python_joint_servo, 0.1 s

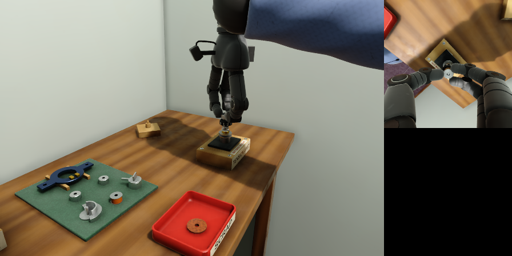R joints 27 6 -35 86 52 -114 -13, 789 -69 94, 1 0 -100, 99 -12 1, 11, tips 0 -20 158, 15 15 160, -15 14 160. Torso joints 930. Base. Camera 287 188 289, 88 -31 -37, -33 -94 1
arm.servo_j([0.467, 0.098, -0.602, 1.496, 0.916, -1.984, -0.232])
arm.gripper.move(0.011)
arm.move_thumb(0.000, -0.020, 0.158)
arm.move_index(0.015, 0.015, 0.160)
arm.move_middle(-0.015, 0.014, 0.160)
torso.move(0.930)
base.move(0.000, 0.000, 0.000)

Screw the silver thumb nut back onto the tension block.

arm.servo_j([0.495, 0.117, -0.660, 1.474, 1.024, -2.009, 0.132])
arm.gripper.move(0.000)
arm.move_thumb(0.000, -0.017, 0.157)
arm.move_index(0.015, 0.013, 0.159)
arm.move_middle(-0.015, 0.012, 0.159)
torso.move(0.931)
